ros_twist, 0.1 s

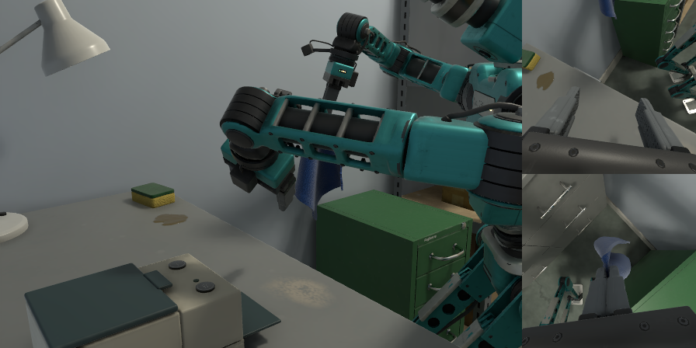R 411 -212 985, 31 4 -95, 19 -98 2, 5. L 484 258 933, 7 -75 -66, -86 29 -42, 77. Camera 346 1008 1161, 18 -95 -26, -98 -18 -3

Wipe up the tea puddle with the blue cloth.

right_twist: {linear: {x: 0.142, y: 0.127, z: 0.134}, angular: {x: 0.01, y: -0.31, z: 0.18}}
right_gripper: {position: 0.000}
left_twist: {linear: {x: 0.016, y: -0.003, z: 0.013}, angular: {x: -0.41, y: 0.10, z: 0.56}}
left_gripper: {position: 0.077}
